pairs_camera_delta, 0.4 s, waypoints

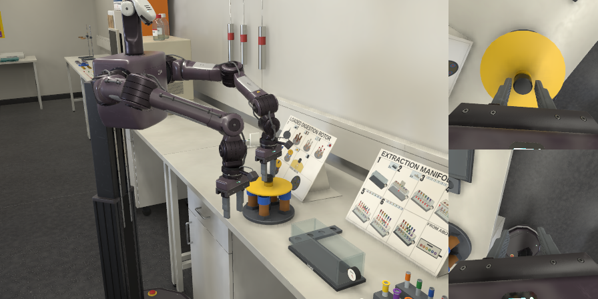R 29 196 1415, 2 95 32, -66 25 -70, 53. L 171 103 1716, 2 95 32, -67 25 -70, 43. Base. Camera 810, -2 -95 -32

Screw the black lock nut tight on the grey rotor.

R: position x=+0 y=-1 z=+0 rotation rx=-0.1 ry=+0.8 rz=-0.1 | L: position x=+1 y=+0 z=+0 rotation rx=-1.2 ry=-51.4 rz=-17.5 | base forward=+0 left=+0 turn_left=+0.0
